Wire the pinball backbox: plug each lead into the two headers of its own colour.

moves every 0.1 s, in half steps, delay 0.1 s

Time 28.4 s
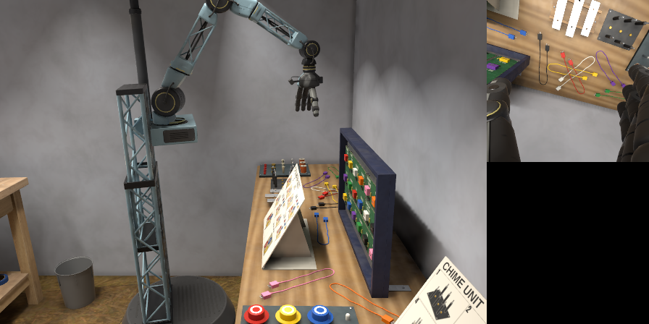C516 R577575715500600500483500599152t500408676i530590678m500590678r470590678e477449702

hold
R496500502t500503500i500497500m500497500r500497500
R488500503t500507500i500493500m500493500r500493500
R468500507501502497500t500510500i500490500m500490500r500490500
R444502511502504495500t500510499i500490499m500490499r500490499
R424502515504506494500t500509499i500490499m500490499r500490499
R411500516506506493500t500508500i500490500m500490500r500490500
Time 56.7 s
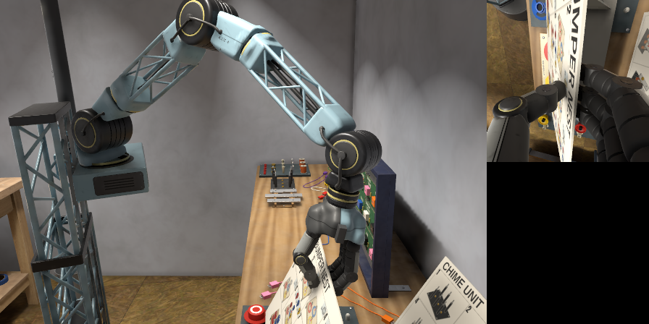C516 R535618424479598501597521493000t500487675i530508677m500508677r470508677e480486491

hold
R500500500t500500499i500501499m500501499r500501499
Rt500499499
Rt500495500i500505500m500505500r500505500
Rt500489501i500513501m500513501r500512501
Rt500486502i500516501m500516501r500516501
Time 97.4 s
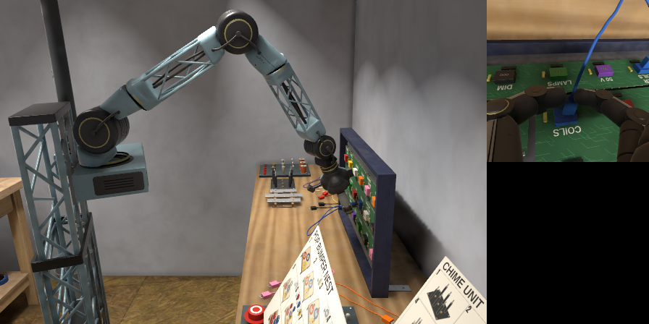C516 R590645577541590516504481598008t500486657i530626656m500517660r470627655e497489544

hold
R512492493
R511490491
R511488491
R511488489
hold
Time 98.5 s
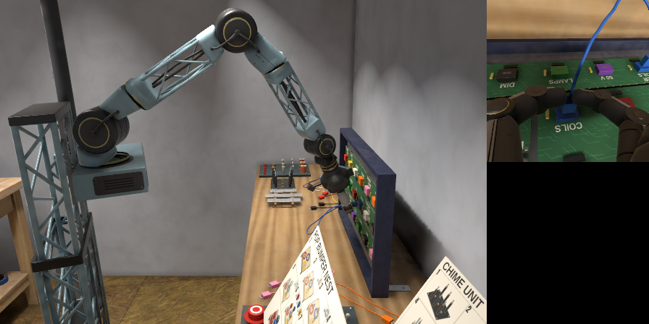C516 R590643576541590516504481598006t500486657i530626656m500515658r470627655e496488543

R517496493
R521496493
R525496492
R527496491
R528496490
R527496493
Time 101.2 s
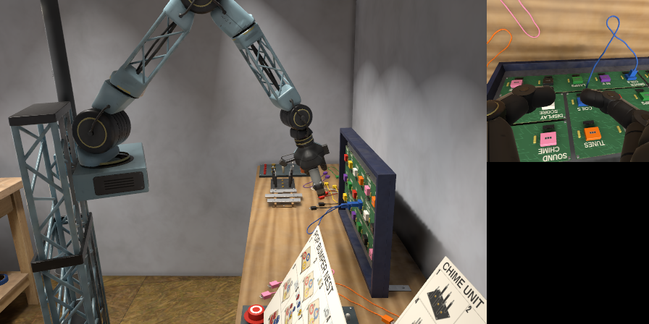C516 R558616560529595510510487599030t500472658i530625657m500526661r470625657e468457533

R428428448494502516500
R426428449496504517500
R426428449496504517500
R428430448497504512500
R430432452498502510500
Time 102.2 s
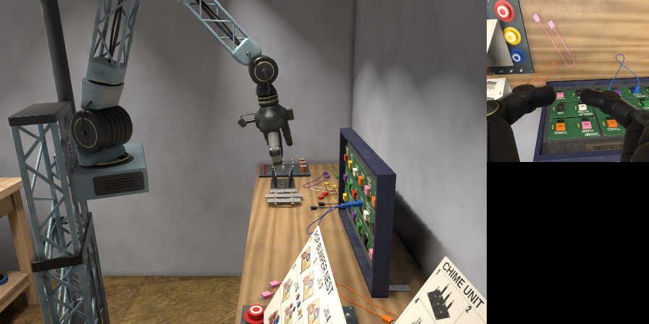C516 R521582534515599505514493599030t500472658i530625657m500526661r470625657e423435530

R432438453
R432438453
R432438453
R432438453
R434440452
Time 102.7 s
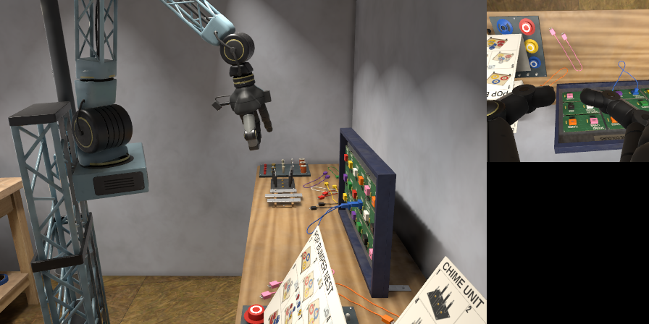C516 R504566522515599504514494599030t500472658i530625657m500526661r470625657e400430541

R439444454
R446450460
R462464472
R478480483
R492492492
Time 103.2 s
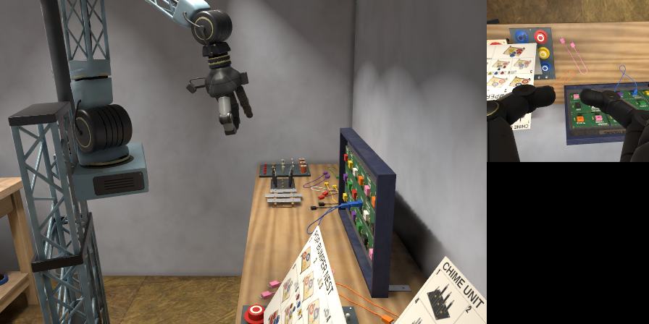C516 R491554513515599504514494599030t500472658i530625657m500526661r470625657e387430550

hold
hold
hold
B500500502
B500500508
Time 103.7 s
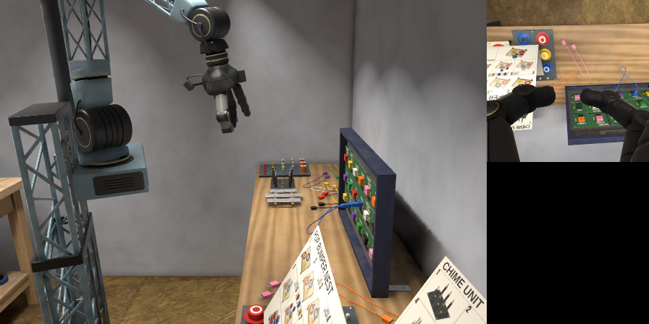C516 R490554513514599504514494599030t500472658i530625657m500526661r470625657e387430550

B500500518
B500500529
B500500538
R499500503 B500500547
B500500554
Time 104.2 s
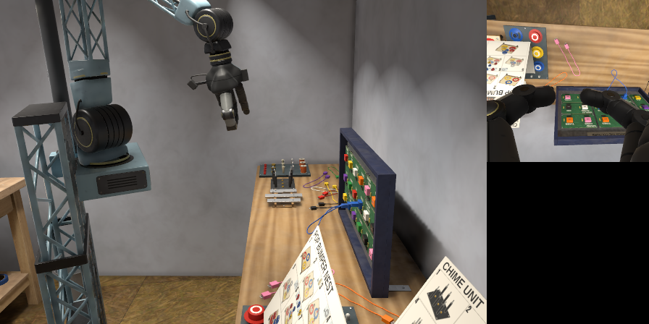C516 R492554525514599506504494600030t500472658i530625657m500526661r470625657e386430551

B500500562
B500500568
B500500573
B500500577
R501500502 B500500580
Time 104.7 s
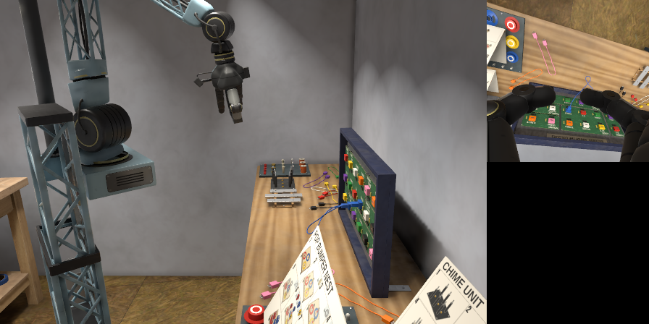C516 R492554554512599509480494598030t500472658i530625657m500526661r470625657e382430553

B500500582
B500500582
B500500581
B500500579
B500500576
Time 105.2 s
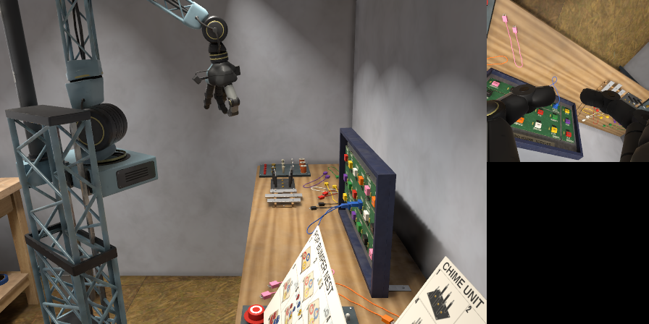C516 R483554587509599512453494588030t500472658i530625657m500526661r470625657e378430555

B500500571
B500500565
B500500559
R501500497 B500500551
B500500543
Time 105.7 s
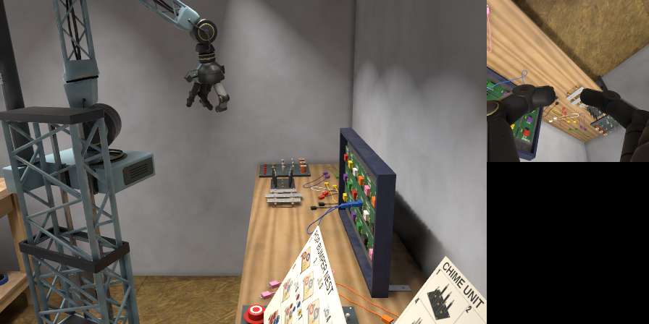C516 R470554609506599513434494575030t500472658i530625657m500526661r470625657e374430555

B500500533
B500500524
B500500514
R502500499 B501500506
B504500501
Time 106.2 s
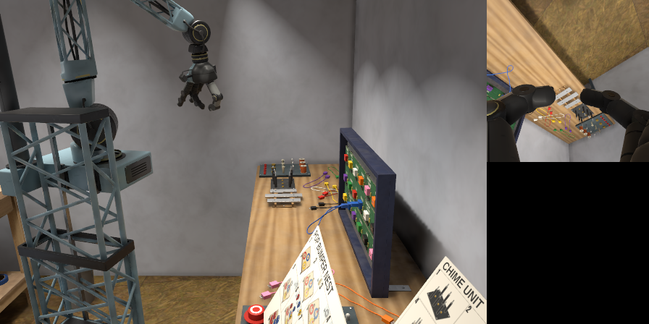C516 R464554616505599514429494570030t500472658i530625657m500526661r470625657e373430555

R502500499 B509500499
B516500499
B522500499
B528500500
B533500500
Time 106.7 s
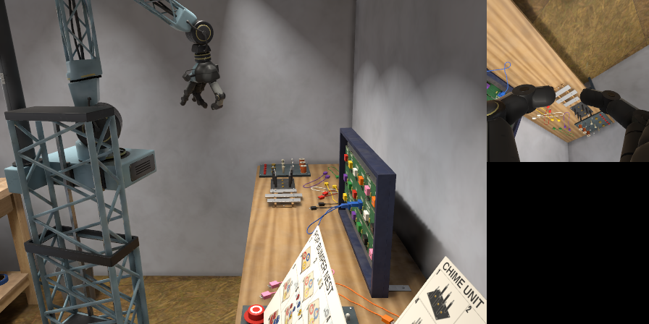C516 R468554624505599514429494570030t500472658i530625657m500526661r470625657e376430563

B539500500
B544500500
R501500502 B549500500
B553500500
B557500500
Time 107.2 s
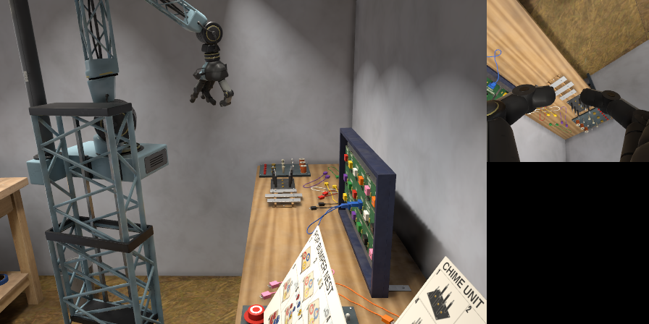C516 R476554645505599514429494570030t500472658i530625657m500526661r470625657e384430584

B562500500
B566500500
B569500500
B571500500
B574500500
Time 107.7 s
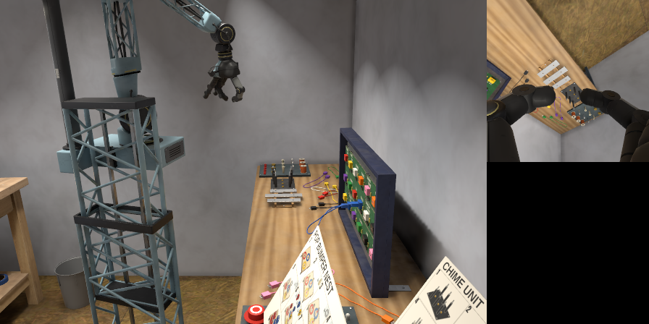C516 R487554677505599514429494570030t500472658i530625657m500526661r470625657e396430616

B576500500
B578500500
B579500500
B580500500
B580500500
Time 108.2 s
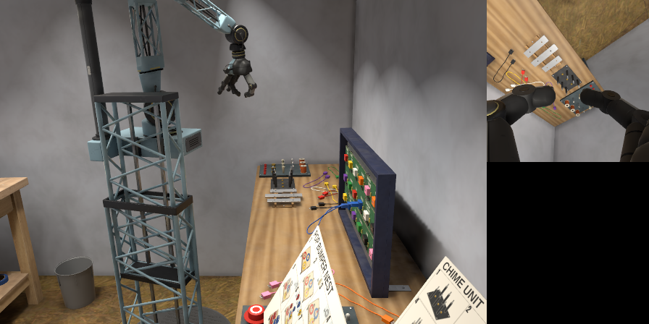C516 R501554714505599514429494570030t500472658i530625657m500526661r470625657e410430653

B579500500
B578500500
B577500500
B576500500
B574500500
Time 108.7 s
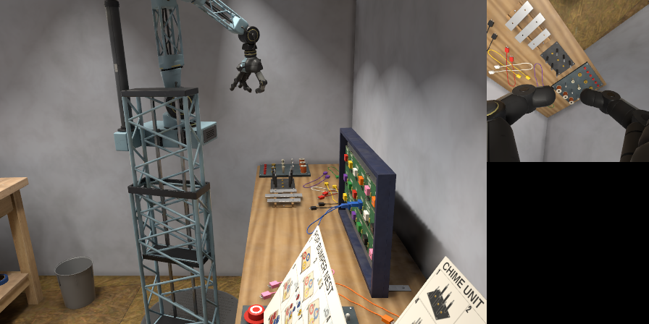C516 R515554751505599514429494570030t500472658i530625657m500526661r470625657e424430690

B572500500
B568500500
B565500500
B561500500
B558500500
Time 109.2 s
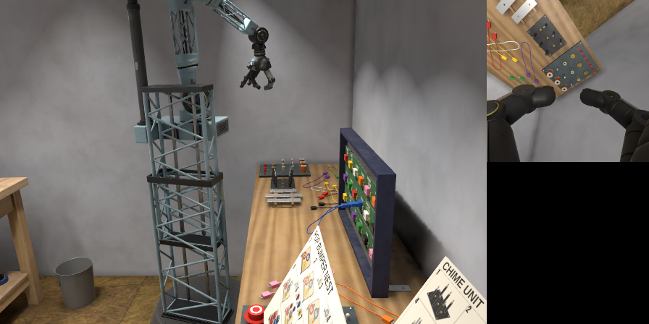C516 R527554783505599514429494570030t500472658i530625657m500526661r470625657e436430722

B553500500
B548500500
B543500500
B538500500
B532500500
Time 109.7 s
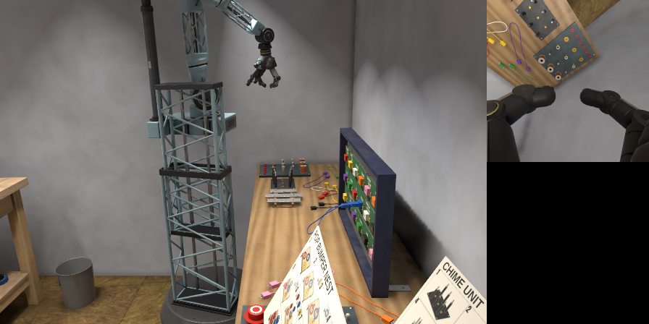C516 R535554806505599514429494570030t500472658i530625657m500526661r470625657e444430745

B526500500
B521500500
B515500500
B509500500
B504500499
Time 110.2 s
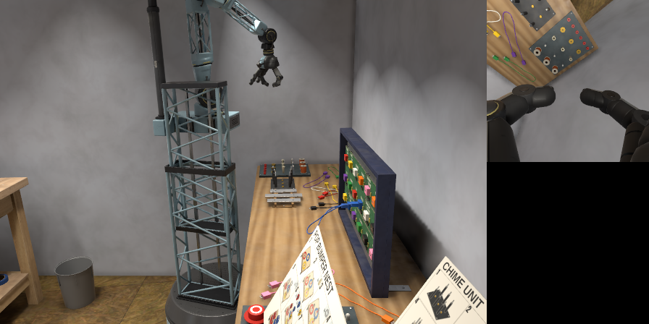C516 R539554815505599514429494570030t500472658i530625657m500526661r470625657e447430754

B501500493
B500500482
B499500470
R502500499 B500500459
R501500497 B500500449
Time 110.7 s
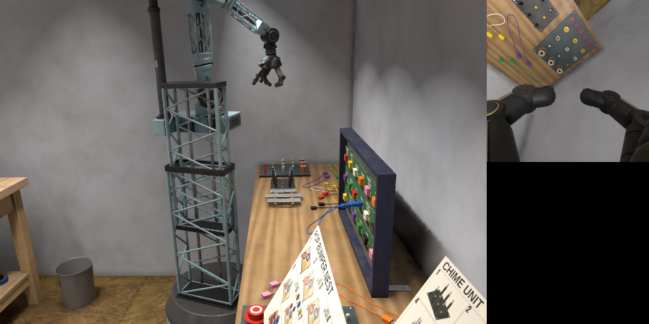C516 R544554808506599513434494575030t500472658i530625657m500526661r470625657e449430754

R501500497 B500500440
B500500433
B500500427
B500500423
R502500499 B500500421
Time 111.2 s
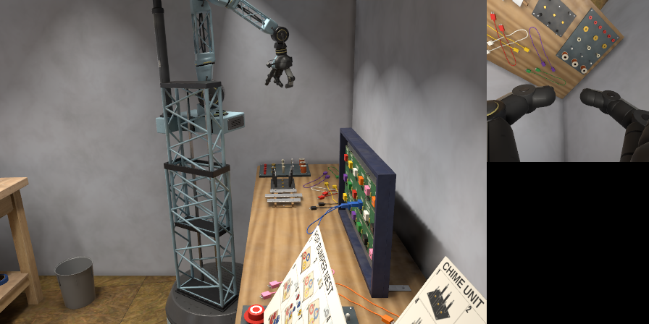C516 R558554784509599512454494588030t500472658i530625657m500526661r470625657e452430754

B500500421
B500500422
B500500425
B500500431
B500500438
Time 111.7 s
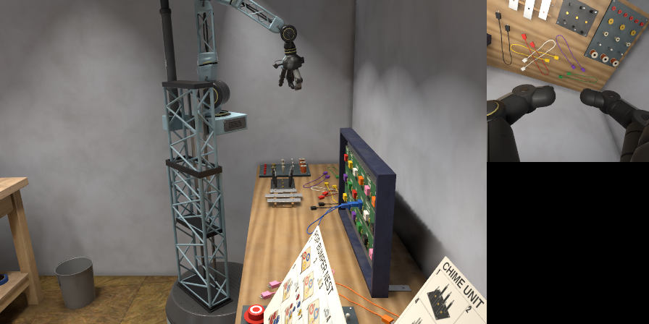C516 R566554753512599509479494598030t500472658i530625657m500526661r470625657e457430753

B500500446
R499500503 B500500455
B500500466
B500500477
B500500489
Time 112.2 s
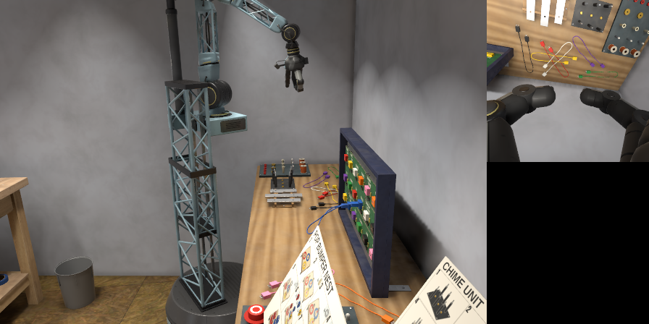C516 R567554736513599507494494600030t500472658i530625657m500526661r470625657e459430752

R501500502
B500500499
B500500497
B500500495
B500500493
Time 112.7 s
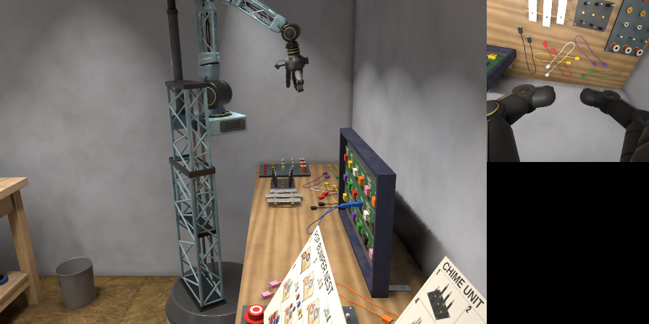C516 R567554735513599507495494600030t500472658i530625657m500526661r470625657e459430751

B500500492
B500500490
B500500489
B500500487
B500500486
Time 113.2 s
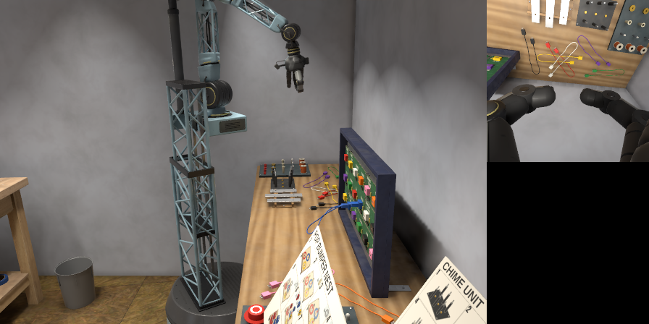C516 R567554730514599506498494600030t500472658i530625657m500526661r470625657e459430751

B500500485
B500500484
B500500484
B500500483
B500500482
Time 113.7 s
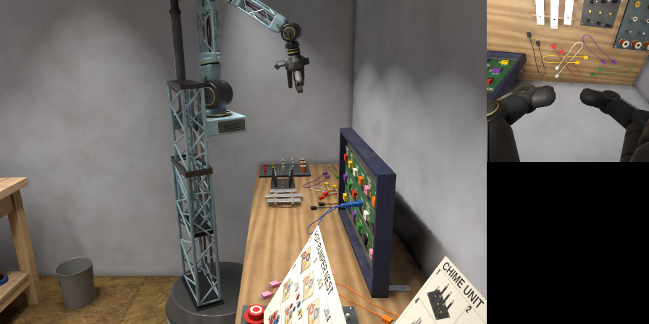C516 R566554724514599506504494600030t500472658i530625657m500526661r470625657e460430750

B500500481
B500500481
B500500481
B500500481
B500500481
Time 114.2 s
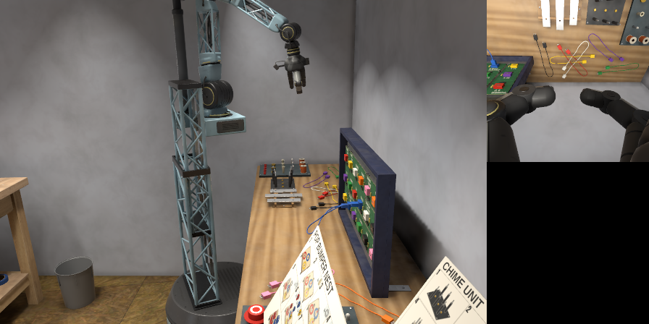C516 R565554716514599505511494599030t500472658i530625657m500526661r470625657e461430750

B500500482
B500500482
B500500482
B500500483
B500500484
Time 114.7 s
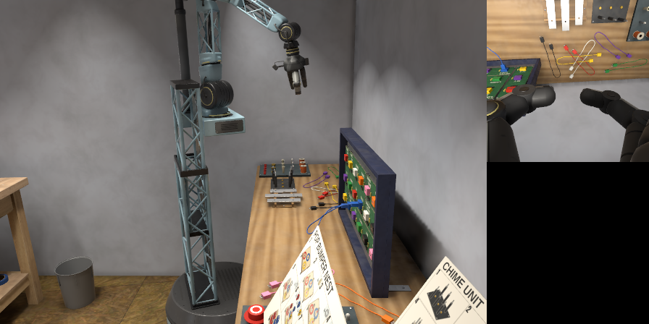C516 R564554709514599504517494598030t500472658i530625657m500526661r470625657e461430749

B500500485
B500500486
B500500487
B500500488
B500500490
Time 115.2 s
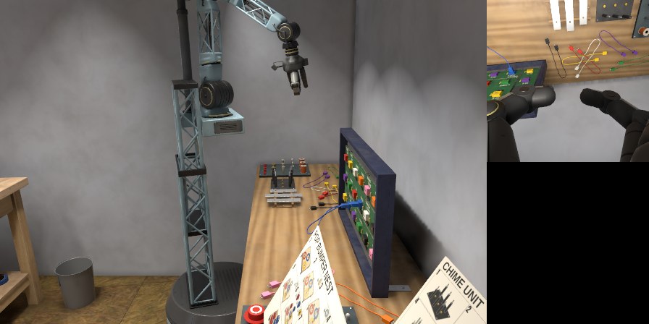C516 R562554703515599503522494597030t500472658i530625657m500526661r470625657e462430748

B500500491
B500500493
B500500494
B500500496
hold
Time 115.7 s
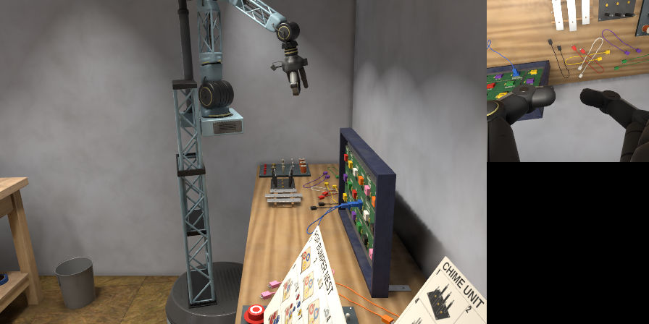C516 R561554701515599503524494597030t500472658i530625657m500526661r470625657e462430748

hold
hold
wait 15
R504506505t500498500m500502500
R508516514499504498500
R520536531499508498500t500498500
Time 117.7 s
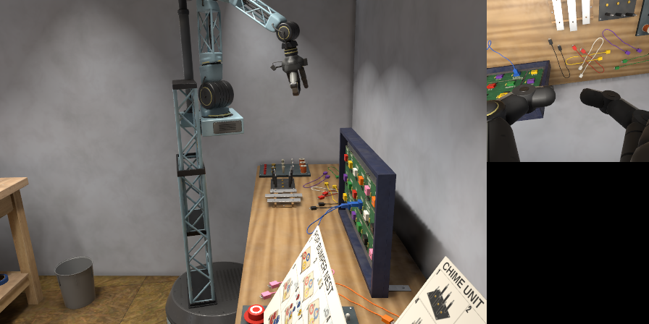C516 R561555701515599503524494597032t500472658i530625657m500527661r470625657e463430748

R528554547498510496500
R539568557498512494500
R542576565500514494500
R544578568500516494500
R544580568500516494500
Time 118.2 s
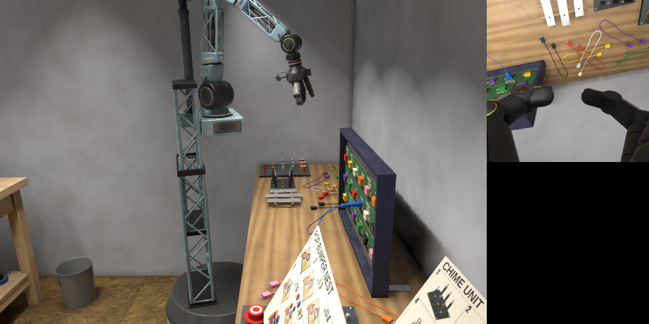C516 R570570714518598499534494594034t500470658i530625657m500528661r470625657e473430740

R543576566499514492500
R539572562497514493500
R536566559498512494500
R533560553500510494500
R532556550500510494500e574518484
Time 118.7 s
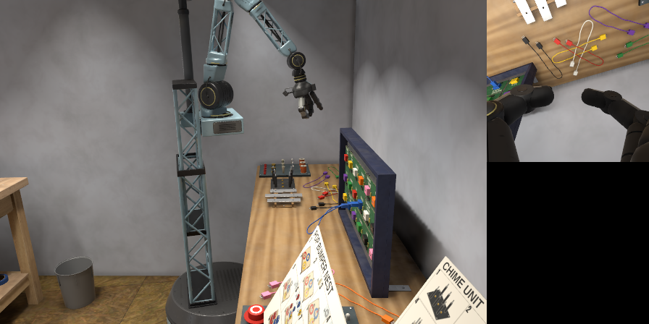C516 R580589729522597495546494589034t500470658i530625657m500528661r470625657e492433732

R528554547498510496500e575522488
R531554548498510496500e579524497
R531556548498510494500e579526508
R532556550498510494500e581530516
R529558548498512494500e581534522
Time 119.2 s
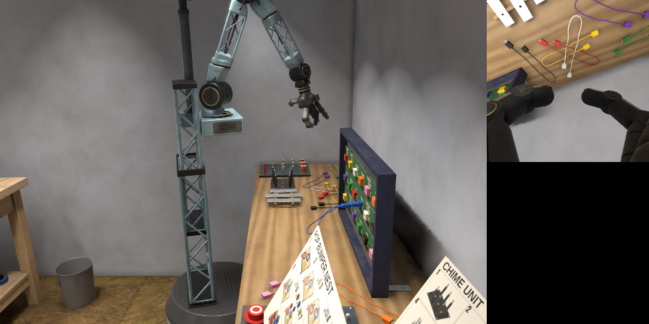C516 R588603741525596491553494584034t500470658i530625657m500528661r470625657e513440731

R531558548498512496500e581538527
R534558549498512496500e579540534
R534558551498512494500e576540546
R534562555498512494500
R539570562496514495500
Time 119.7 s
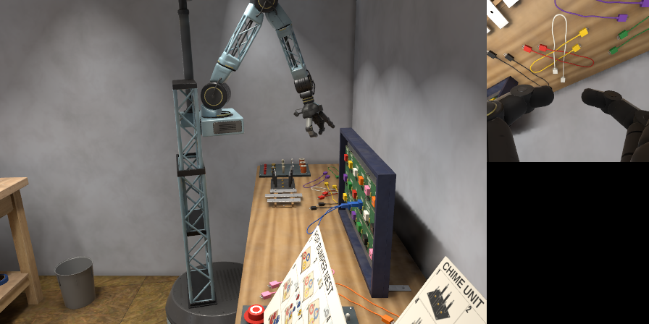C516 R597618754527595487562494578034t500470658i530625657m500528661r470625657e533450741

R542576565496514495500
R544580568495514493500
R544578568495516493500
R544578568495516493500e570580568
R546578567496516495500e565582562
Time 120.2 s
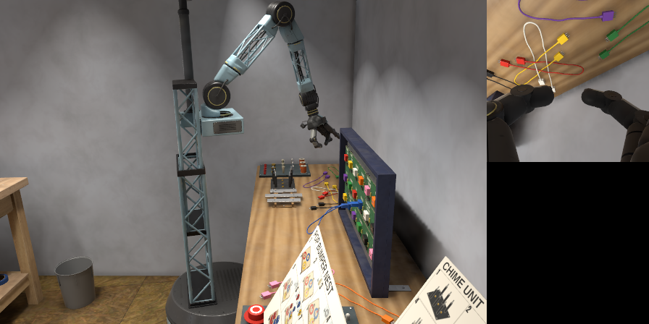C516 R608638771528594479572494570034t500470658i530625657m500528661r470625657e553469759

R545580566496514495500e560586564
R544578568496514495500e553588564
R544580568496514495500e548590562
R543578566496516495500e543592560
R543578562496514495500e539594557
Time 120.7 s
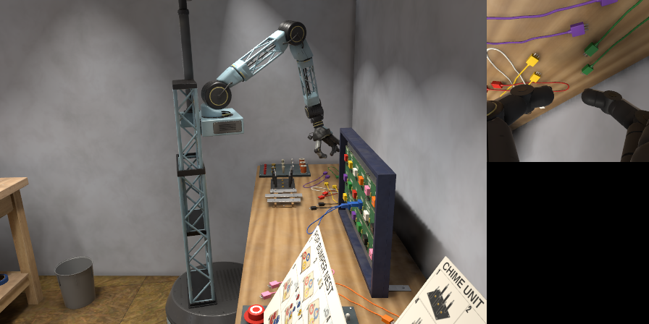C516 R619658788527592472580495560034t500470658i530625657m500528661r470625657e567492775

R540574553498512494500e533588547
R534570534498508496500
R526560511498506496500
R520550491
R513536486
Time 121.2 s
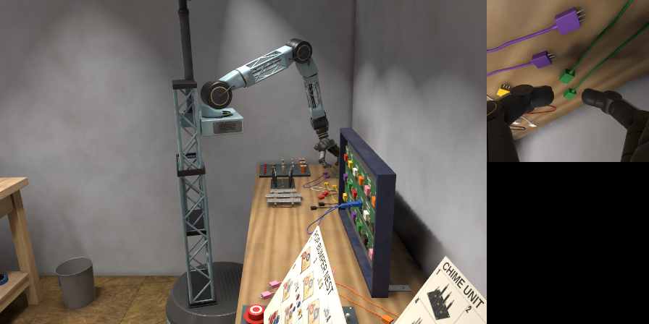C516 R628676797527590466585494552034t500470658i530625657m500528661r470625657e574511783

R505522487
R504508494
hold
hold
R499500498
